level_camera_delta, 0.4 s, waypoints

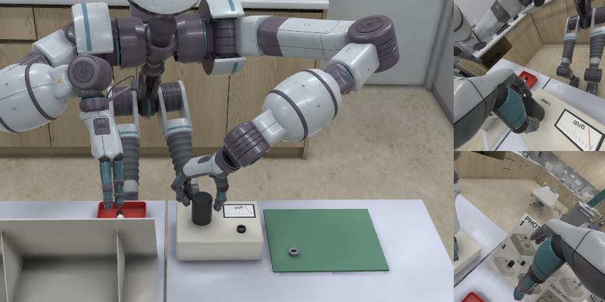R -223 949 1198, 0 100 0, 25 0 -97, 119, tips 21 -14 152, 30 130 154, 6 130 155. L -11 1067 1283, 2 100 0, 93 -2 -38, 57, tips 22 -19 154, 30 -97 154, 6 -97 154. Camera 1935, 3 58 82, 100 -5 0

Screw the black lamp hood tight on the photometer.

R500500500500500500500 L498498501499421502501t500502500i500499500m500500500
